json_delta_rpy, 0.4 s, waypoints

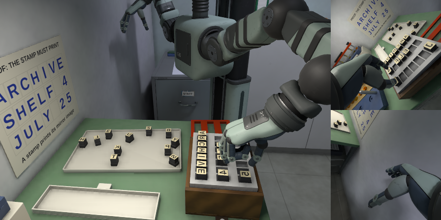R 282 -138 251, 0 0 -100, 100 0 0, 81, tips 13 -10 103, 18 89 104, 3 90 105, -11 90 102. L 299 616 120, -1 -6 -100, -85 52 -2, 20, tips 12 -16 104, 13 -62 105, 5 -36 60, -9 -34 53. Base. Camera 547 906 425, -30 -83 -47, -93 37 -5

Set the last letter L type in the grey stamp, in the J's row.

{"right": {"position": {"x": 0.9, "y": -1.1, "z": -0.6}, "rotation": {"roll": 0.1, "pitch": 0.0, "yaw": 0.0}}, "left": {"position": {"x": 83.8, "y": -122.4, "z": 1.4}, "rotation": {"roll": 1.2, "pitch": -0.1, "yaw": -20.6}, "thumb": {"thumb_x": 0.9, "thumb_y": -0.6, "thumb_z": 0.8}, "middle": {"middle_x": 0.0, "middle_y": -0.3, "middle_z": 1.6}, "ring": {"ring_x": 0.0, "ring_y": 0.6, "ring_z": 2.6}}, "base": {"forward": -0.1, "left": 0.0, "turn_left": 0.0}}
